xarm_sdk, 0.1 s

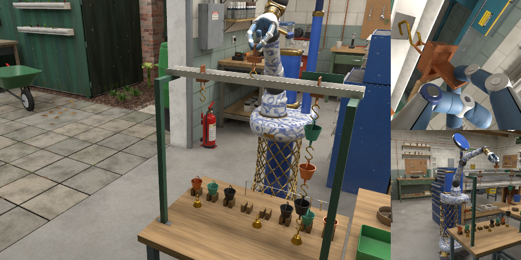R 717 114 771, 81 0 -58, 58 0 81, 14, tips 0 28 101, 8 1 146, -8 2 146. Base. Camera 1788 507 910, -80 -47 -37, -51 86 0
arm.set_servo_cartesian([716.5, 113.9, 771.2, 125.5, -0.1, 90.0])
arm.set_gripper_position(82)
arm.move_thumb(0.0, 28.4, 101.3)
arm.move_index(7.9, 1.0, 146.1)
arm.move_middle(-8.2, 1.6, 146.0)
base.move(0.0, 0.0, 0.0)

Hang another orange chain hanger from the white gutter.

arm.set_servo_cartesian([721.1, 115.7, 744.5, 128.0, 0.3, 90.0])
arm.set_gripper_position(123)
arm.move_thumb(0.0, 28.3, 102.0)
arm.move_index(-13.2, -2.6, 133.6)
arm.move_middle(13.4, -1.5, 133.7)
